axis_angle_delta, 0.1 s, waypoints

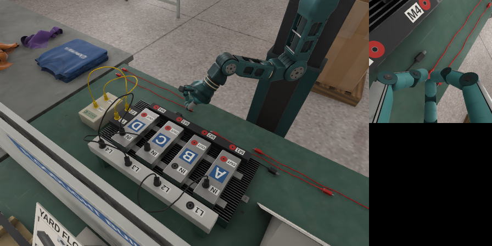R 306 -286 119, -10 -59 -80, -94 -22 28, 4, tips 0 -13 148, 7 4 147, -8 5 147. Base. Camera 911 99 769, -56 -37 -74, -57 82 3

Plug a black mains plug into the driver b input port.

position: -0.9 -1.5 -3.3; rotation: -0.81 0.30 0.51 8.9; gripper: 2.7; thumb: 0.0 -0.8 0.4; index: 1.1 0.7 0.5; middle: -1.1 0.6 0.5
base: 0.0 0.0 -0.1
